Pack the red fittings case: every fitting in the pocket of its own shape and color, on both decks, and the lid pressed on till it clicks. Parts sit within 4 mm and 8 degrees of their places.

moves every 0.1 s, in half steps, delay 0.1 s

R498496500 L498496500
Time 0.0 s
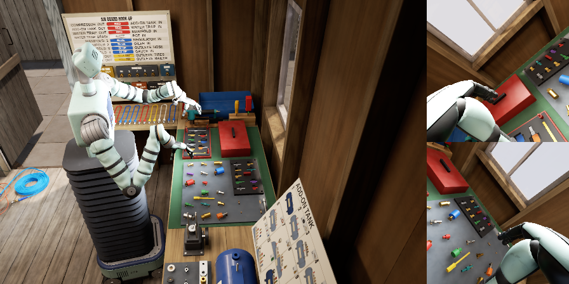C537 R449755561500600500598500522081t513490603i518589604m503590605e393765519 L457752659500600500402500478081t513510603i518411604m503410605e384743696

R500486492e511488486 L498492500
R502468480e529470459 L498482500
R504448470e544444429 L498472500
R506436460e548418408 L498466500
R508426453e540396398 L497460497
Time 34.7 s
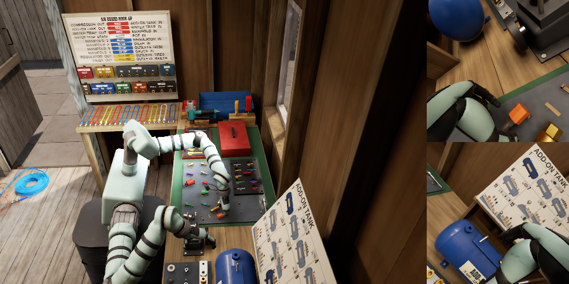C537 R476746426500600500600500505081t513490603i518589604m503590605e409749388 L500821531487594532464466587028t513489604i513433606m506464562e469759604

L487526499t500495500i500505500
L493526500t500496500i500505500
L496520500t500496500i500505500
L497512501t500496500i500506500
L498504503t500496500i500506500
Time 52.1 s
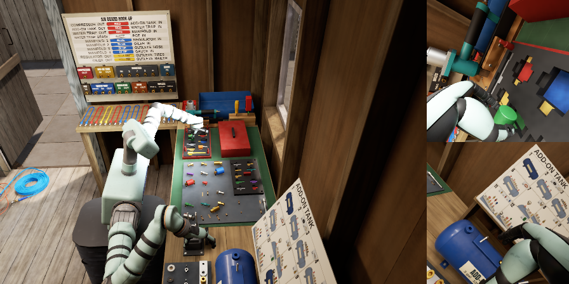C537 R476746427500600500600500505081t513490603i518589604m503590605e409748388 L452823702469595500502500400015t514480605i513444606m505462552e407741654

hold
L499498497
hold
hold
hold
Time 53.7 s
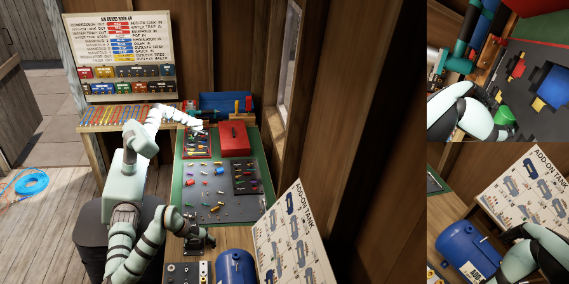C537 R476746427500600500600500505081t513490603i518589604m503590605e409748388 L451828702469595498502499400016t514482605i513443606m505462552e408743654

L498494499t500502500i500498500
L498488499t500503500i500498500
L499466497t500506500i501493500m500500502
L503446492t499508500i500490500m500501505
L515434472500498496500t499506500m500502506
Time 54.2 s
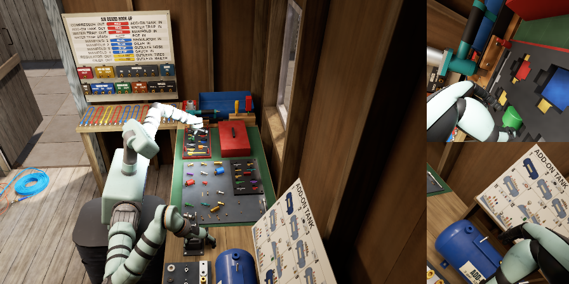C537 R476746427500600500600500505081t513490603i518589604m503590605e409748388 L452821701469595498501499400025t514487605i514436606m505463554e405740654

L530432448501498491500t499503500m500501506
L544452426500498488500m500500505
L553474411500498488500
L558488407500498488500
L560496403500498488500m500500501
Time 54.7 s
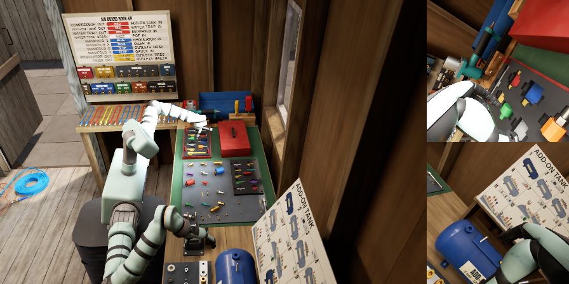C537 R476746427500600500600500505081t513490603i518589604m503590605e409748388 L465811681480598499503499400030t513490605i513432606m505464561e405738654

L559498402500500488500
L557498404500500486500e552504492
L557498404500498486500
L556496406500498488500
L555500407500498488500
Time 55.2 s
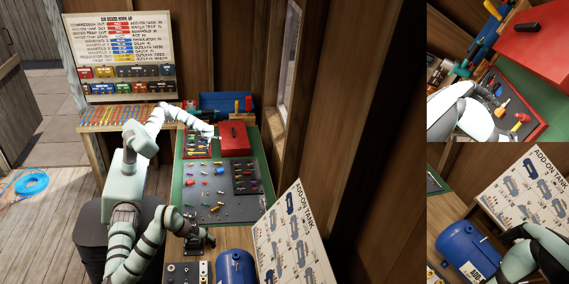C537 R476746427500600500600500505081t513490603i518589604m503590605e409748388 L481811654492600500504500400030t513490605i513432606m505464562e419740651

L553506411500498488500
L542524429501500491500
L528538451500500493500
L513538475499500494500
L501532494
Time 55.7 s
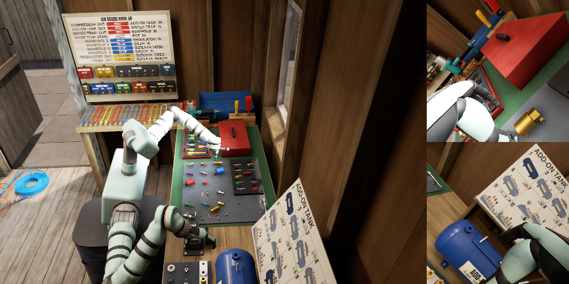C537 R477746426500600500600500505081t513490603i518589604m503590605e409748388 L492818637500600500505500400030t513490605i513432606m505464562e433745646

L498516499
L497502501
hold
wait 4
L496498502
hold
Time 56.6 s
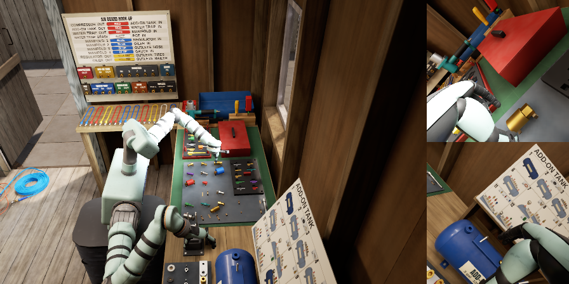C537 R476746426500600500600500505081t513490603i518589604m503590605e409748388 L492821637500600500505500400030t513490605i513432606m505464562e433746646

hold
hold
L506510501t500495500i500505500
L513522501
L512526500t500495500
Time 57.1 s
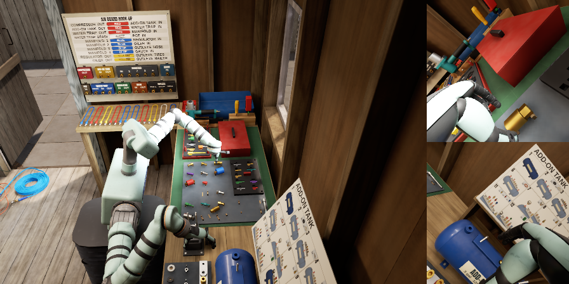C537 R476746426500600500600500505081t513490603i518589604m503590605e409748388 L493824637500600500505500400025t513487605i513435606m505464562e435748646

L504526500t500496500i500506500
L500520500t500496500i500506500
L498512499t500496500i500507500
Lt500495500i500507500
L499498502t500495500i500507500
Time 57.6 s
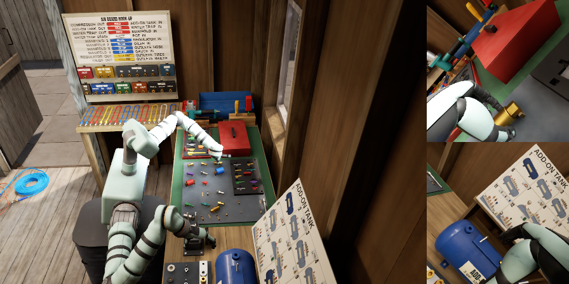C537 R476746426500600500600500505081t513490603i518589604m503590605e409748388 L494829637500600500505500400016t513481605i513443606m505464562e437751645

Lt500495500i500502500
Lt500495500i500500499
Lt500495499i501508498
Lt500491497i501514496m500500498
Lt501487496i502518495m500500497
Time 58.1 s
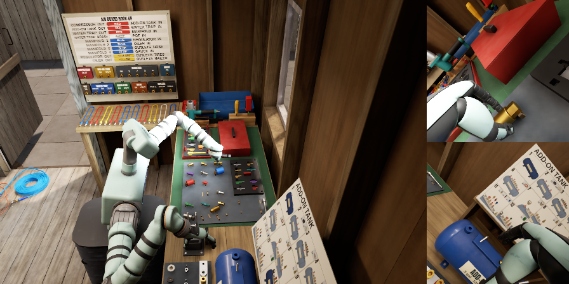C537 R476746426500600500600500505081t513490603i518589604m503590605e409748388 L494829637500600500505500400011t513479605i513446606m505464562e437751645

Li502516495
L498494499t501485496m500500497
L498474499m500500497
L494452501500494500500
L488442509500470500500
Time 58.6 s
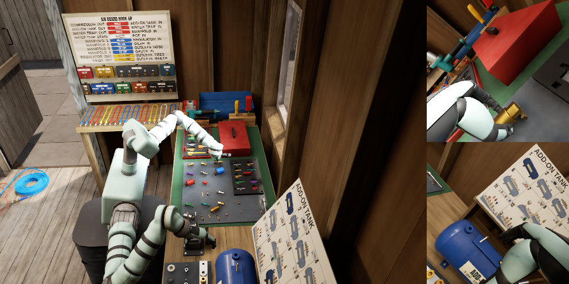C537 R476746427500600500600500505081t513490603i518589604m503590605e409748388 L494824637500600500507500400011t513479605i513447606m505464557e435748645

L479440515500446500500t501486496m500500497
L472450523500432500500
L467462527499428502500
L462474531499426502500
L459480531502426501500m500499499
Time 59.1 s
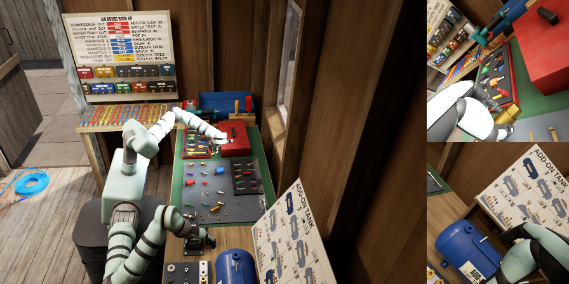C537 R476746426500600500600500505081t513490603i518589604m503590605e409748388 L486812644500600499564499423011t513479604i513447606m505464554e434744645

L459486531502426501500
L461492532500426500500
L461496532500428500500
L459496531500428500500
L462496531500428500500
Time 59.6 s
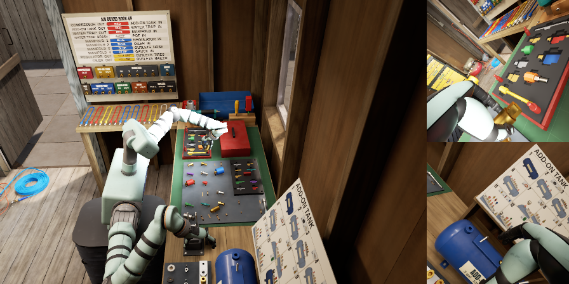C537 R476746427500600500600500505081t513490603i518589604m503590605e409748388 L476811653501600500599499483011t513479604i513447606m505463553e429745648

L462498531499428502500
L460498530499428502500
L460496530500428500500
L460496530500428500500
L460496530500430500500
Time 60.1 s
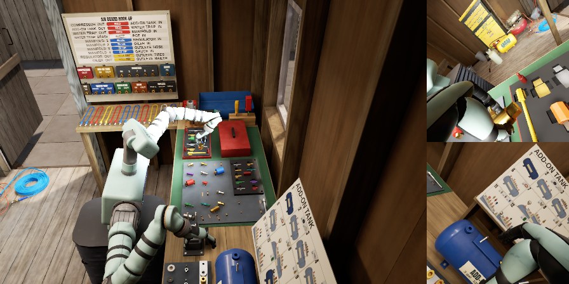C537 R476746427500600500600500505081t513490603i518589604m503590605e409748388 L466811662500600500586500552011t513479604i513447606m505463553e421747652

L459498531500430500500
L459500531500428500500
L459506531500428500500
L459514531500428500500
L464528527501428498500
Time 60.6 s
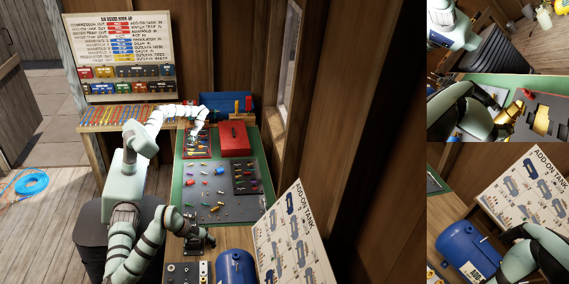C537 R476746427500600500600500505081t513490603i518589604m503590605e409748388 L455813671499600500532501595011t513479604i513447606m505463553e409746655

L470538521501432498500
L483538513500456500500
L493532503500482500500
L497518498501494498500
hold
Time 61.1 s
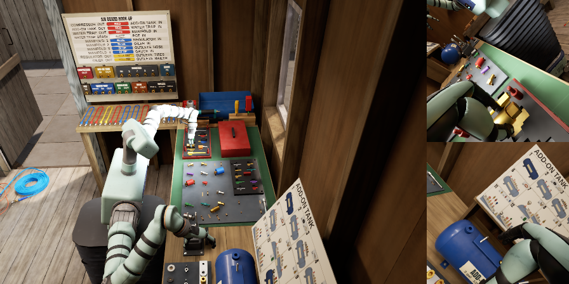C537 R476746427500600500600500505081t513490603i518589604m503590605e409748388 L451823674500600500497500600011t513479604i513447606m505463553e405747656

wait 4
L499496497
hold
L499496497
hold
hold
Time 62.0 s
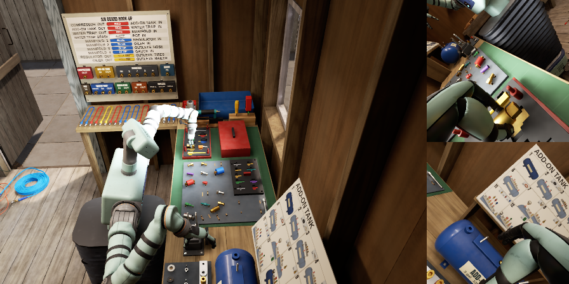C537 R476746427500600500600500505081t513490603i518589604m503590605e409748388 L451823674500600500497500600011t513479604i513447606m505463553e405747656

L498500499500502500500
L498504496
L498512496501502498500t500486496m500500499
L498518499
L498514499
L498506499
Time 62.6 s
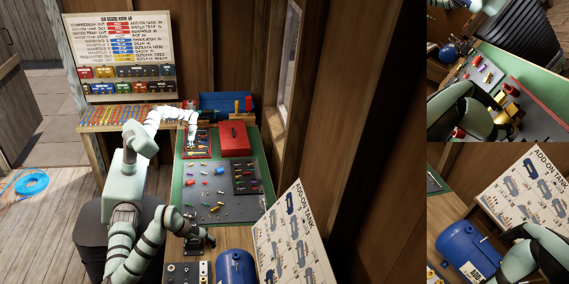C537 R476746427500600500600500505081t513490603i518589604m503590605e409748388 L451827674501600500499500600011t513479604i513447606m506463553e406749656

hold
hold
hold
L498496499t500493498i501508498
L497496501503500499500t501500500i500501500
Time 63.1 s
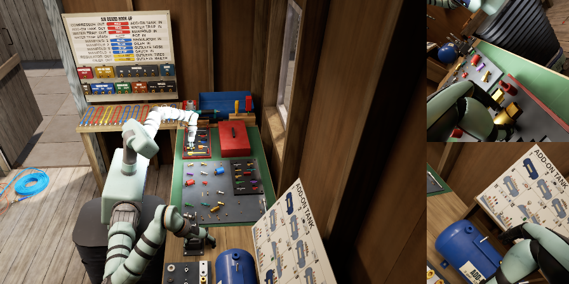C537 R476746427500600500600500505081t513490603i518589604m503590605e409748388 L451827674501600500499500600011t512479604i513447606m506463553e406749656

L497496501504500500500t500501500i500499500
Lt500501500i500498500
L499494497t500502500i500498500
L499488497t500503500i500497500
L498466496t500508500i500490500m500501504
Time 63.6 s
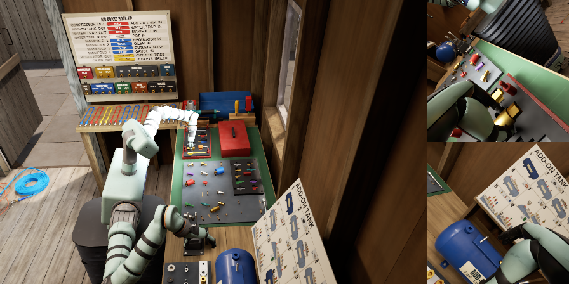C537 R476746427500600500600500505081t513490603i518589604m503590605e409748388 L451827674500600502499498600015t513481604i513445606m506463552e405748656

L497444489t500510500i500487499m500500505
L500432462500502500500t500507500m500500505
L500432432500504500500t500503500m500500505
L503452405500506500500i500498500m500500505
L505476390497508501500
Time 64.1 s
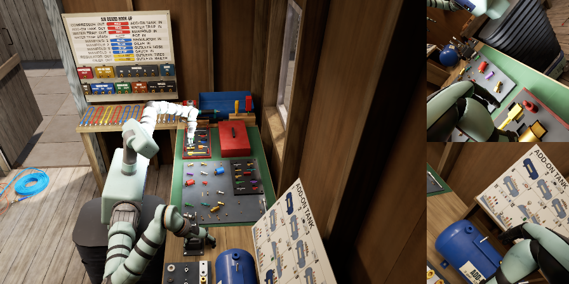C537 R476746427500600500600500505081t513490603i518589604m503590605e409748388 L452812663501600504501496600030t512490604i513432605m506463559e397734653

L505490386497508501500
L505496383497506501500
L505498383497506501500e496502500
L506498381496508500500
L506498381496508500500
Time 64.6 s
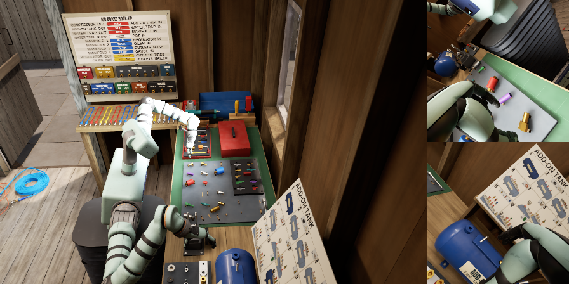C537 R476746427500600500600500505081t513490603i518589604m503590605e409748388 L453811631500600503508497600031t512490604i513431605m506463562e395731652

L505498383497508501500
L505496383498508499500
L505498383497508498500
L506498381496508500500
L506498381497508501500
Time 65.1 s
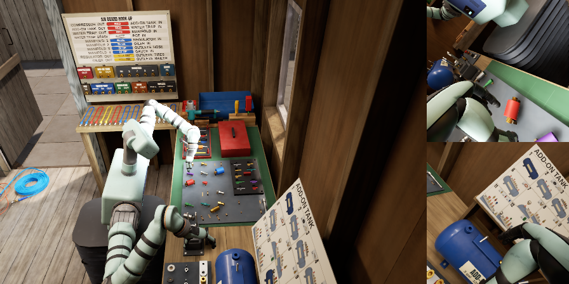C537 R476746426500600500600500505081t513490603i518589604m503590605e409748388 L454811599500600502516498599031t512490604i513431605m506463562e405739654

L505498383497508501500e584556498
L505498383496508500500e597554485
L504496380497508498500e603560475
L506496381498506499500e610558460
L506496381497506501500e613550443
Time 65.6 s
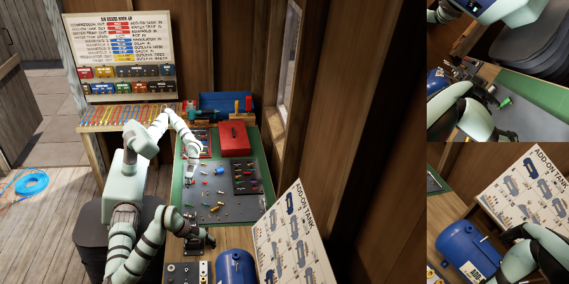C537 R476746426500600500600500505081t513490603i518589604m503590605e409748388 L456811566500600502523498597031t512490604i513431605m506463562e431755648

L503500382497508501500
L504502384497506498500
L505506390497506498500
L503522412
L499540441498504499500
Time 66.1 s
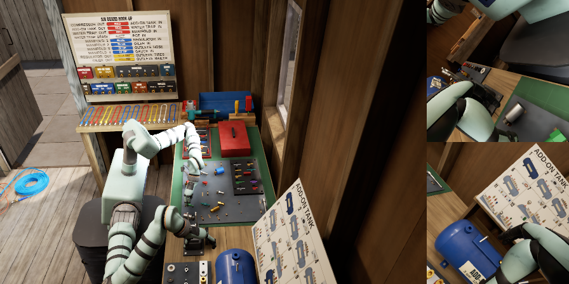C537 R476746426500600500600500505081t513490603i518589604m503590605e409748388 L457812535500600501529499596031t512490604i513431605m506463562e456766627

L497540470
L498530492
L498516499
L497504501
hold
